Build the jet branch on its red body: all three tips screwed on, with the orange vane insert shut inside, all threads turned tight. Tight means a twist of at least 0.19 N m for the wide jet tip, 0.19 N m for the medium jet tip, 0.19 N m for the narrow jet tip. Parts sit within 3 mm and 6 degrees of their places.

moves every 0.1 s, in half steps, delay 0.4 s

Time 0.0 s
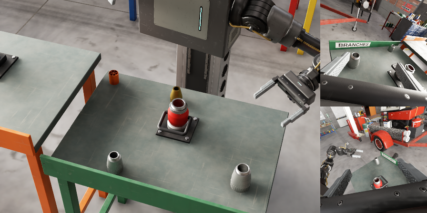C544 R478691569563532429425501434110e385703629 L580752509420532450443483580110e666770579

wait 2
L496498501
L493496504501502504500
L489492505502504506500
L485490506504506507500e493508490
L479486508504508507500e491508482
L474484511505508509500e488512480
L469480515505510511500e488512480
L466476518506512513500e485512477
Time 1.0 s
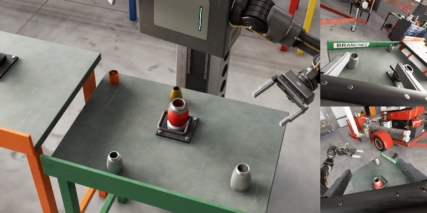C544 R478691569563532429425501434110e385703629 L578751510418531452445481581110e666770578

L464472520506514515500e482514474
L461472523508516514500e481512470
L458468528508520514500e480510466
L455464533508522514500e477506463
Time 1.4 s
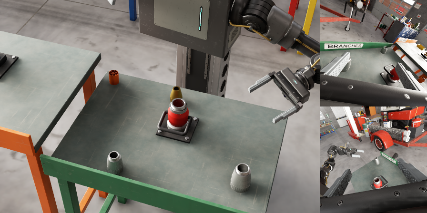C544 R478691569563532429425501434110e385703629 L573748512413527458452474584110e663772574

L455460538508522514500e477504461
L455458540510524514500e474504458
L456458544510528512500e472502454
L455458548511530511500e467500451
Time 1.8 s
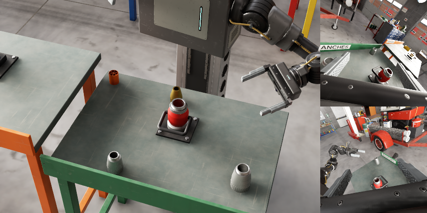C544 R479691569563532429425501434110e385703629 L565742517407520470465465587110e659774567

L451468553515530508500e463502448
L442482554522530504500e456504446
L434498554527532501500e448506442
L432502552529532498500e444504441
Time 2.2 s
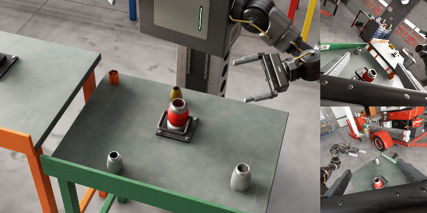C544 R478691569563532429425501434110e385703629 L556734526402513488483457589110e654774558

L429498549524530497500e437502439
L423490545518528497500e427494433
L418486542514526498500e420488431
L417484546511526495500e416480430
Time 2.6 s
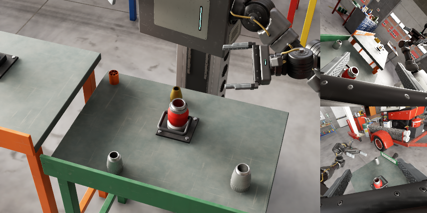C544 R478691569563532429425501434110e385703629 L544731536401510510503443582110e644775547

L419486552510524491500e415468433
L421486560505524488500e413456435
L423492565502524485500e414446439
L426496569501524481500e413434443
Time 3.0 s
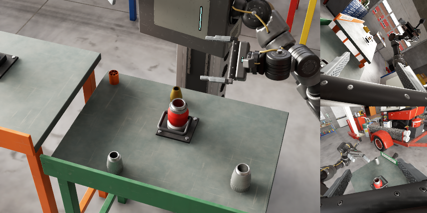C544 R479691569563532429425501434110e385703629 L529729545405510531517433573110e628773533

L431504571498522478500e419422450
L437510572493518475500e419412456
L443518570490516472500e423402463
L450524566487512470500e423398472
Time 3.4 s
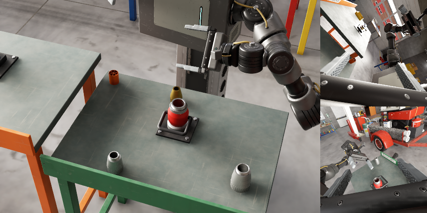C544 R479691569563532429425501434110e385703629 L513727557413517547522429567110e611762520

L456532558485510469500e428396481
L464540550481506468500e435390489
L470546540478502467500e439384498
L477550527476498467500e448384506
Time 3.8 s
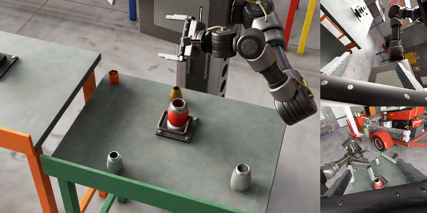C544 R479691569563532429425501434110e385703629 L501729572425534556518428567110e595743513

L482552516475494470500e454386515
L488552503475492470500e458392522
L493552491473488470500e463392529
L498548480473486472500e467396536
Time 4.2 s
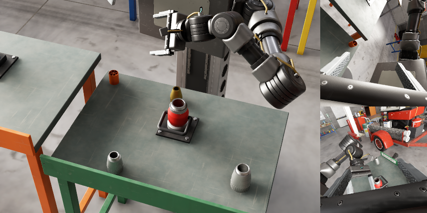C544 R478691569563532429425501434110e386703629 L494738581437557553505435576110e583721512

L503542472473484477500e473404539
L506536463473482478500e476410542
L508532456472482481500e480414545
L511524451474482482500e484420548
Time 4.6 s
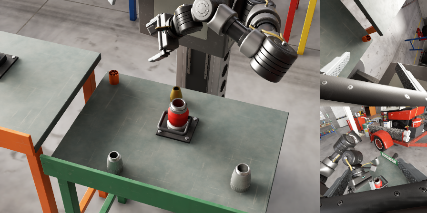C544 R478691569563532429425501434110e385703629 L491748581448577537488450586110e575700518

L513518451475482484500e488428547
L515512450478480488500e490438546
L516508452478482489500e492444544
L516504452479484491500e493450541
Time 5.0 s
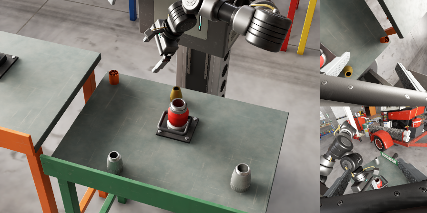C544 R478691569563532429425501434110e385703629 L492755573457589516471470591110e571684526

L515502456481486493500e494458537
L514498463484486494500e497464532
L512498470488488495500e497472528
L509496474491490496500e498476523
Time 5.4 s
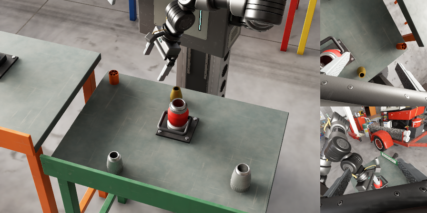C544 R478691569563532429425501434110e385703629 L495758564464593497458486590110e570672535

L507498481493494498500e499484517
L505498488496496499500
L503500495498498499500
hold
